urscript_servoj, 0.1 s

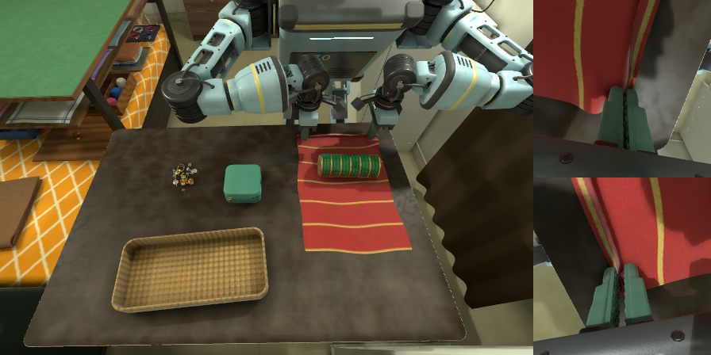R joints 115 30 -86 135 82 -95 15, 340 -89 13, 0 1 -100, 100 -2 0, 7. L joints 116 36 -87 139 83 -94 11, 334 119 14, -1 0 -100, -100 2 1, 2. Torso joints 256. Base. Camera 887 -181 604, -55 -3 -84, -2 100 -2
servoj([2.0033, 0.5303, -1.5010, 2.3622, 1.4237, -1.6637, 0.2661]) # right
rq_move(238) # right
servoj([2.0180, 0.6336, -1.5142, 2.4220, 1.4407, -1.6470, 0.1898]) # left
rq_move(251) # left
set_torso([0.256])
set_base([0.000, 0.000, 0.0000])

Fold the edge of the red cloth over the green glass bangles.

servoj([2.0013, 0.5350, -1.5038, 2.3548, 1.4173, -1.6609, 0.2539]) # right
rq_move(237) # right
servoj([2.0157, 0.6337, -1.5168, 2.4110, 1.4348, -1.6450, 0.1792]) # left
rq_move(254) # left
